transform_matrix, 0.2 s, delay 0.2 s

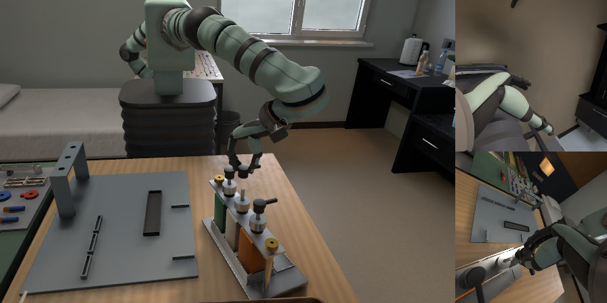R 120 -722 1123, 1 1 -100, -73 69 0, 19, tips 13 23 105, 21 54 105, 5 55 105. L 145 239 812, 82 -57 -10, -7 -27 96, 81, tips 13 10 103, 18 -89 104, 3 -90 105. Base. Camera -22 -1289 1469, 16 86 -47, 99 -16 4
right matrix: -0.687 -0.727 0.008 0.120 -0.727 0.687 0.006 -0.722 -0.010 -0.002 -1.000 1.123; gripper: 0.019; thumb: 0.013 0.023 0.105; index: 0.021 0.054 0.105; middle: 0.005 0.055 0.105
left matrix: 0.571 -0.070 0.818 0.145 0.779 -0.266 -0.567 0.239 0.257 0.961 -0.098 0.812; gripper: 0.081; thumb: 0.013 0.010 0.103; index: 0.018 -0.089 0.104; middle: 0.003 -0.090 0.105
base: 0.000 0.000 0.000

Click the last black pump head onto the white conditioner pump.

right matrix: -0.697 -0.717 -0.004 0.123 -0.717 0.697 -0.006 -0.731 0.007 -0.001 -1.000 1.103; gripper: 0.003; thumb: 0.014 0.034 0.102; index: 0.020 0.050 0.104; middle: 0.005 0.050 0.103
left matrix: 0.571 -0.070 0.818 0.145 0.779 -0.266 -0.567 0.240 0.257 0.961 -0.097 0.812
